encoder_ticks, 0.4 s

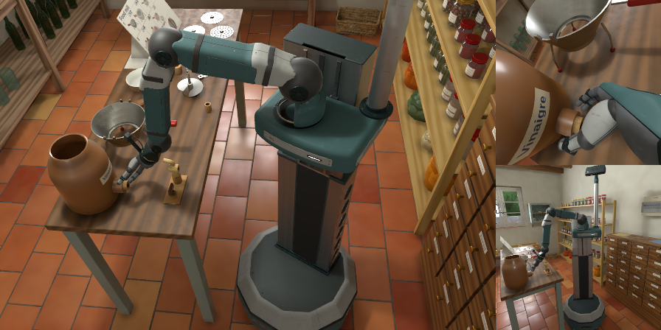R joints 63 69 101 -25 114, 352 -507 80, 79 -33 -52, -61 -41 -68, 71, tips 15 4 124, 22 90 125, 3 90 126. Torso joints 870. Base. Camera 829 414 1186, -52 -41 -75, -57 82 -5
2759,2833,3199,1763,3340,71,15,4,124,22,90,125,3,90,126,870,0,0,2048

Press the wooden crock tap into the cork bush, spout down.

2813,2691,3300,1917,3291,57,15,14,124,21,82,126,4,86,125,870,0,0,2048
